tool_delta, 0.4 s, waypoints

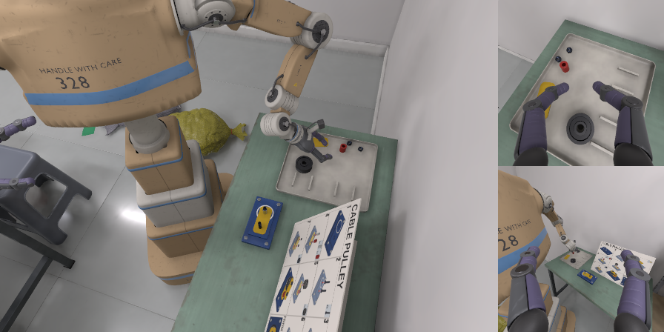R -449 470 352, 94 7 32, 32 0 -95, 126, tips 0 -74 146, 0 74 147. L 179 899 620, 69 72 10, 15 0 -99, 37, tips 0 27 146, 0 -27 146. Base. Camera 993, -7 84 53, 100 8 0

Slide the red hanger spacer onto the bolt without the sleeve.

R500500500 L525461567520502481500t500500500i500500500 B500500500
